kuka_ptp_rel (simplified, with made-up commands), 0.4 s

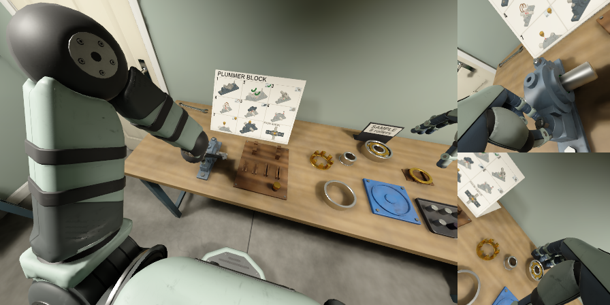R joints 169 58 47 103 80 -19 -52, 447 -356 344, 0 0 -100, 100 0 0, 81, tips 13 -10 103, 18 89 104, 3 90 105, -11 90 102. L joints 145 4 19 131 36 14 36, 452 210 87, -1 0 -100, -89 -45 1, 6, tips 14 -26 105, 13 -54 105, 5 -37 62, -8 -34 56. Torso joints 721. Base. Head 14 52. Camera 126 17 597, 60 15 -79, 25 -97 0

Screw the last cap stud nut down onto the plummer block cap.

R: PTP_REL {A1 0.07, A2 0.01, A3 -0.06, A4 -0.30, A5 0.08, A6 -0.11, A7 -0.30}
L: PTP_REL {A1 3.56, A2 12.49, A3 -16.09, A4 -0.32, A5 -32.73, A6 0.64, A7 -56.84}
L: GRIP(0.0)
L: SET_thumb({thumb_x -0.4, thumb_y 1.1, thumb_z 0.2})
L: SET_index({index_x 0.5, index_y -0.6, index_z -0.5})
L: SET_middle({middle_x 0.5, middle_y -0.1, middle_z -4.7})
L: SET_ring({ring_x 0.5, ring_y 0.0, ring_z -2.8})
SET_torso({t1 -1.1})
